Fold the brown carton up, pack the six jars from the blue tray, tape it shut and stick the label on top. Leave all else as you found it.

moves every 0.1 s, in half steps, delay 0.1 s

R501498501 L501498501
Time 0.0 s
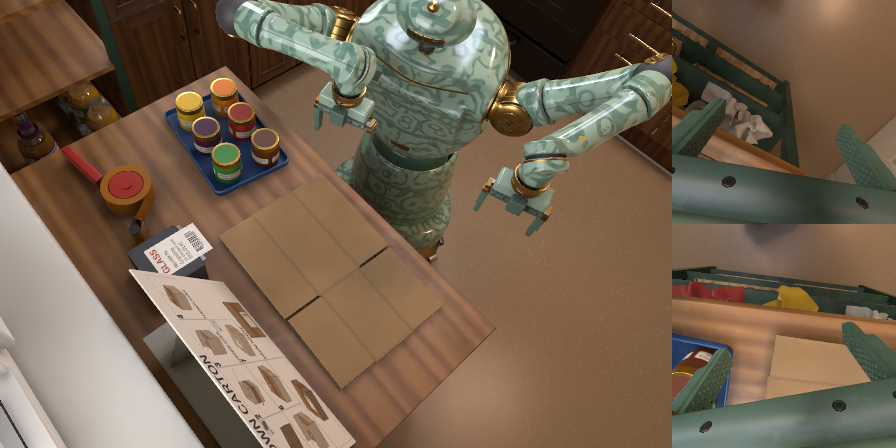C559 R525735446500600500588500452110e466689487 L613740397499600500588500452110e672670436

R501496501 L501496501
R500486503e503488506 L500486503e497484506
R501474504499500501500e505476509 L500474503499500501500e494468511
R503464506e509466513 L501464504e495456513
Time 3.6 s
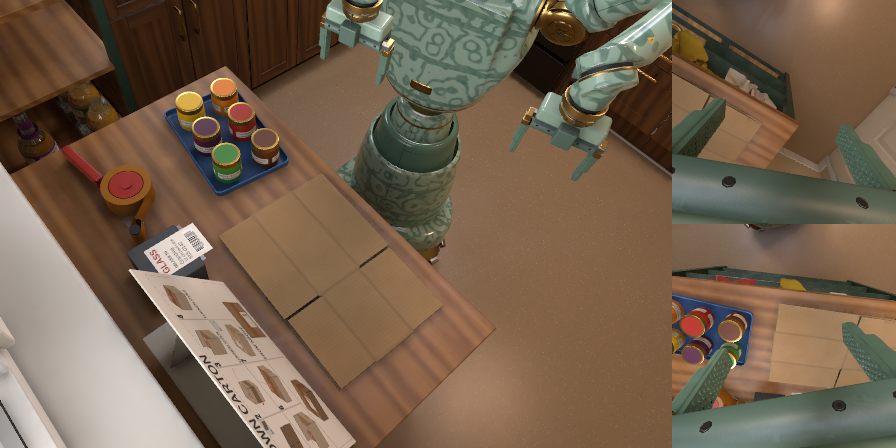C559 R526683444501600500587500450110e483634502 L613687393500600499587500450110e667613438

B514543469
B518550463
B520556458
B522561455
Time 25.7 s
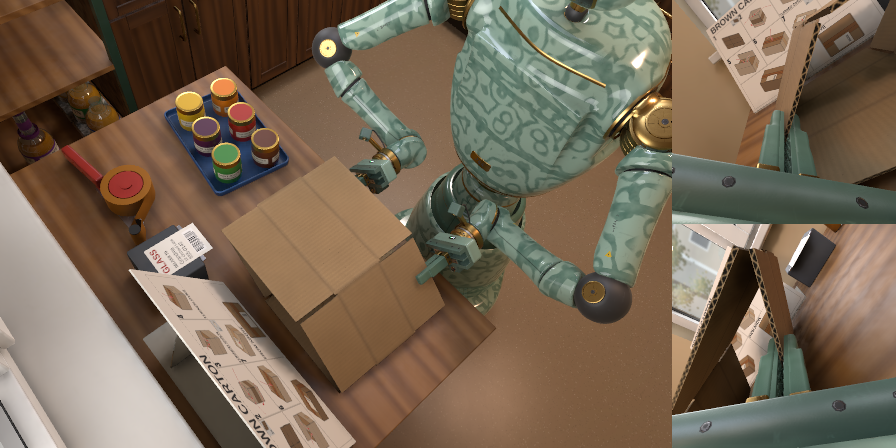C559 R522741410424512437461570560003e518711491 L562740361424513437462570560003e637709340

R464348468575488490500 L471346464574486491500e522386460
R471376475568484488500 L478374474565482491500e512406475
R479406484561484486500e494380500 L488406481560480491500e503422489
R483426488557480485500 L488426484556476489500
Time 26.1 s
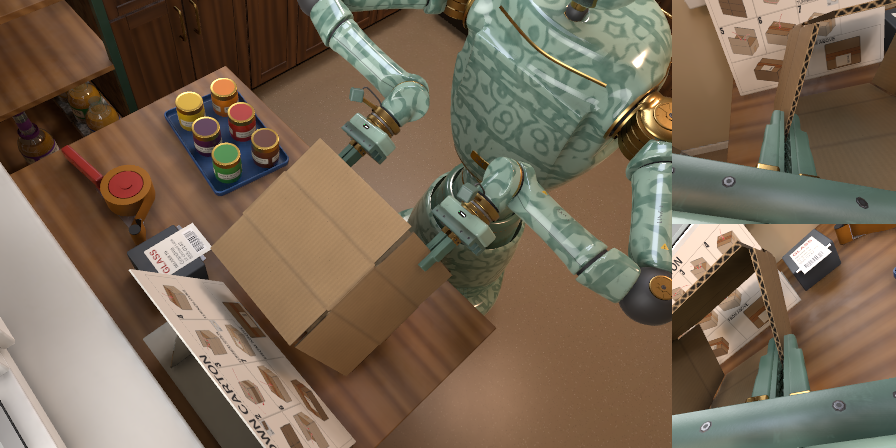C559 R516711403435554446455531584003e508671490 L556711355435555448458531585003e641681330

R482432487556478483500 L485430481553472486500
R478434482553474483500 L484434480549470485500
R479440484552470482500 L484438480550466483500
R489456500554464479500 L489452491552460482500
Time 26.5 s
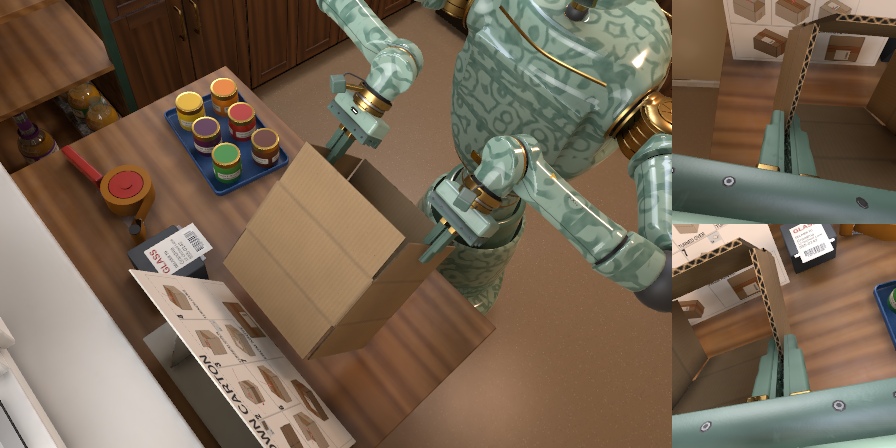C559 R513698400454580461440505580003e510657488 L552698351453580463442504582003e637668331

R498472516556458478500 L493468504553452478500
R503484524553452475500 L493480510550448472500
R503488524549450470500 L491488511548446469500
R501494524545446466500 L491494511542444466500
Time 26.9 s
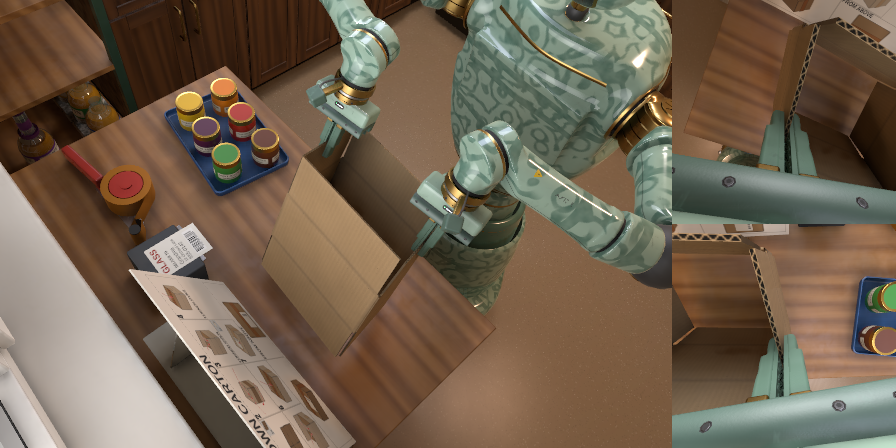C559 R513695403478596481419493558003e512653485 L551694352477596482420492559003e631659335

R502498523539446466500 L493498512535444464500
R506502519525456480500 L500502511521454475500
R509502513509472495500 L507502507507470490500
R511502512501510501500 L511502506499508499500
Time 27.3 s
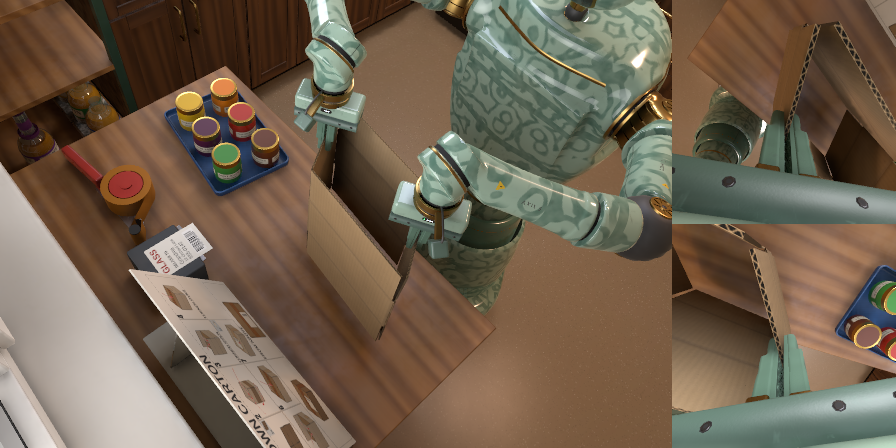C559 R514695406501600499404501526003e513653478 L549694355500600500404500527003e621652342

R508504512501548501500 L511504506499546501500
R504506513501566501500 L507506507499566499500
R504506513501570501500 L505506506499568499500
R505504514501570501500 L507504507497570500500
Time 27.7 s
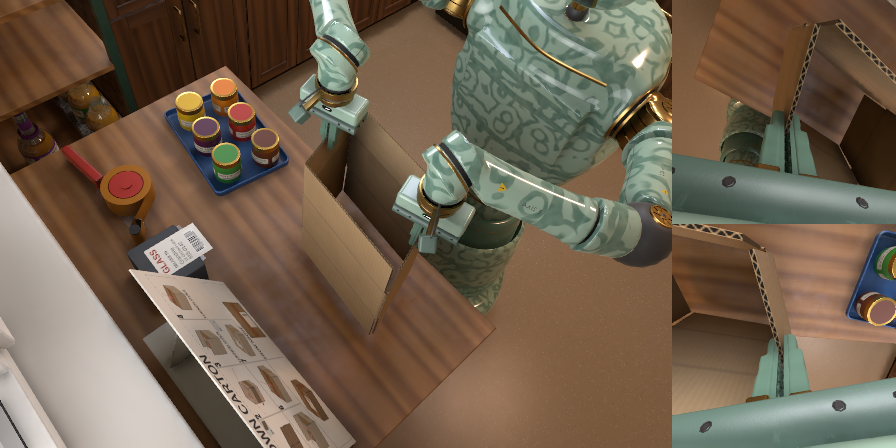C559 R515696408501600499417501556003e513651480 L551695356500600500418500557003e621655341

R507504513500566503500 L507504507499564501500
R505502509501542501500 L504502504497540500500
L503500500497516500500
hold
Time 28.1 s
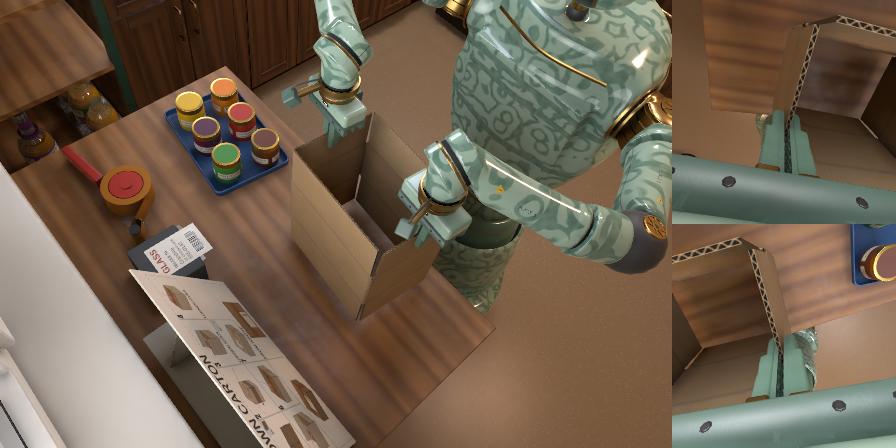C559 R516697410500600499444501583003e514647483 L552696358500600500444500583003e620659340

hold
L503498500
B501494506
B502485516
B504474527
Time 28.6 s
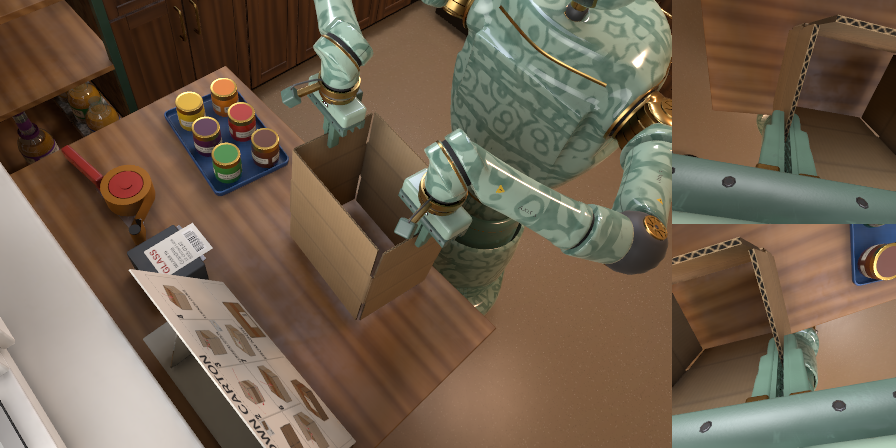C559 R516696409500600499443501582003e511647482 L552696358499600500443499582003e621659342

B506464537
B508454547
B510447555
B512441561
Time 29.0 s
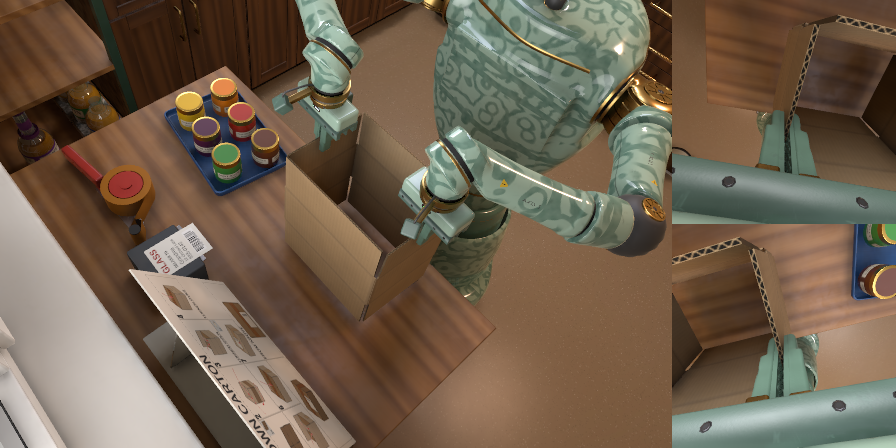C559 R512697407500600499435501576003e501647479 L552696359499600500436499577003e622659349

B513437564
B513435566
B512436566
B512438564
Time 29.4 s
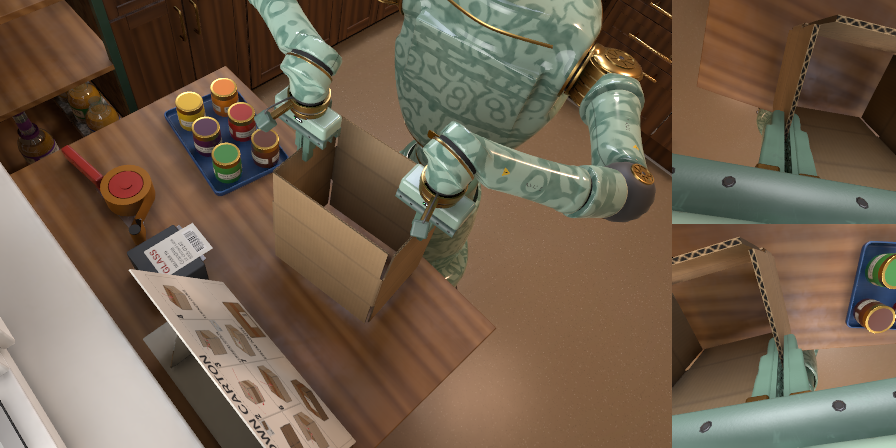C559 R503697401500600499422501563003e480647470 L552696361500600500423500563003e623659364

B511442560
B510449553
B508457544
B506466535
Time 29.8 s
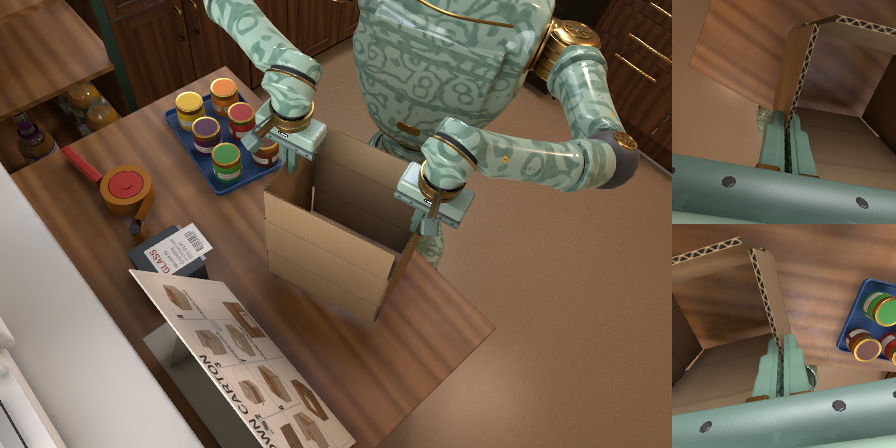C559 R496697393501600499412501547003e459647455 L552696364500600500412500547003e621659381

B504476524
B502487513
hold
hold
